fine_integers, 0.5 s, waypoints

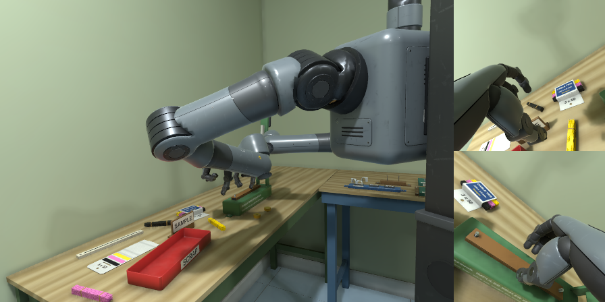R 697 100 90, 4 4 -100, 79 61 6, 37, tips 17 20 124, 26 73 125, 6 74 124, -13 40 67. L 533 292 150, 33 23 -92, -71 -58 -40, 41, tips 17 -4 123, 27 -80 113, 6 -44 75, -13 -40 67. Camera -396 584 392, 93 -35 -13, -36 -93 -5
69651,9999,9027,13808,28020,864,3666,1698,2015,12358,2590,7299,12460,560,7364,12438,-1309,4010,6697,53328,29186,14955,-25035,11941,-2837,4150,1699,-367,12344,2686,-7970,11347,560,-4365,7486,-1312,-4042,6674

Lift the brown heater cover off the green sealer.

69806,9790,6616,13933,28235,53,3703,1703,1986,12363,2601,7315,12464,560,7380,12443,-1291,4010,6699,53291,29204,14921,-25039,11937,-2839,1710,1720,-2422,10743,2572,-6819,10927,560,-4356,7486,-1322,-4052,6626
